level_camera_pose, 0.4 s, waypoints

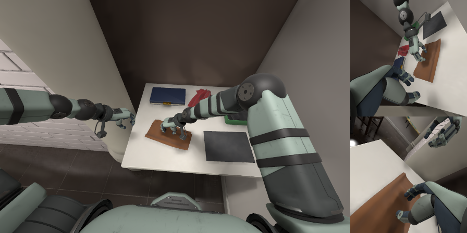R -31 630 350, 0 100 -1, -94 0 35, 36, tips 13 16 104, 20 64 105, 6 64 105, -8 34 56. L -214 517 322, 0 100 0, -77 0 -63, 24, tips 13 -21 104, 20 -58 106, 5 -58 106, -8 -33 56. Base. Head 5 54. Camera 670, 0 81 58, 100 0 0
R492657337500600499406500535036t500500500i500500500m500500500r500500500 L447629330500600500423500437024t500500500i500500500m500500500r500500500 B500500500 E500500

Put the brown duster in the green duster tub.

R492661339501600500406501535036 Lt500501500i500499499
